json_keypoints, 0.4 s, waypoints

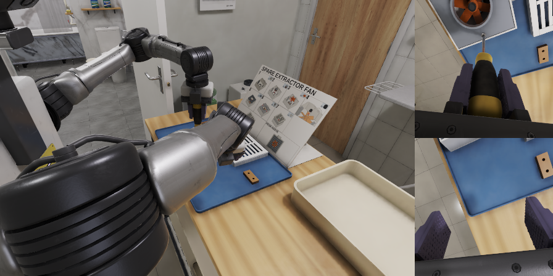R 531 46 203, -7 50 -86, 99 14 0, 94. L 490 238 231, 0 0 -100, 98 -22 0, 29. Base. Camera 456 -429 598, 8 82 -57, 100 -10 1
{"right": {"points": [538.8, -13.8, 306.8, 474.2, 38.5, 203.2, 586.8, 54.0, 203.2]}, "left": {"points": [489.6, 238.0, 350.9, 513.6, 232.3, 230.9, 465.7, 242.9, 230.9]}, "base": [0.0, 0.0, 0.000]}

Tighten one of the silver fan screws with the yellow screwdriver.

{"right": {"points": [538.2, -14.1, 306.7, 473.5, 38.1, 203.2, 586.1, 53.6, 203.1]}, "left": {"points": [490.9, 238.9, 345.4, 498.8, 231.9, 225.4, 482.7, 245.0, 225.4]}}
